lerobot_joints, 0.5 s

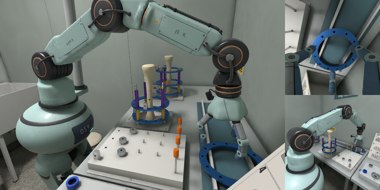R joints 9 55 57 4 59 -5, 665 -100 55, 7 3 -100, 99 -10 6, 98, tips 0 -57 147, 49 28 147, -49 29 147. Torso joints 313. Base. Camera 560 -535 349, -29 90 -33, 96 29 -6
{"j1.pos": 9.4, "j2.pos": 54.7, "j3.pos": 57.5, "j4.pos": 3.6, "j5.pos": 59.4, "j6.pos": -5.2, "grip.pos": 69, "thumb_x.pos": 0.0, "thumb_y.pos": -56.8, "thumb_z.pos": 146.8, "index_x.pos": 49.5, "index_y.pos": 28.3, "index_z.pos": 146.7, "middle_x.pos": -49.4, "middle_y.pos": 28.7, "middle_z.pos": 146.7, "t1.pos": 313.2, "forward.pos": 0.0, "left.pos": 0.0, "turn_left.pos": 0.0}

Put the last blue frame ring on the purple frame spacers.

{"j1.pos": 9.1, "j2.pos": 59.4, "j3.pos": 51.2, "j4.pos": 1.5, "j5.pos": 59.6, "j6.pos": -9.5, "grip.pos": 69, "thumb_x.pos": 0.0, "thumb_y.pos": -57.2, "thumb_z.pos": 146.7, "index_x.pos": 49.7, "index_y.pos": 28.6, "index_z.pos": 146.7, "middle_x.pos": -49.6, "middle_y.pos": 29.0, "middle_z.pos": 146.7, "t1.pos": 313.2, "forward.pos": 0.0, "left.pos": 0.2, "turn_left.pos": 0.0}
